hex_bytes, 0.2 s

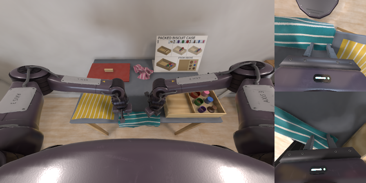R 101 619 226, 0 100 0, 82 0 57, 42. L -89 619 225, 0 100 0, -100 0 -6, 44. Base. Head 0 56. Camera 633, 0 83 56, 100 0 0

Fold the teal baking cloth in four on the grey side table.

8D98628038008008009D271681D8047F580380199D800800800800800
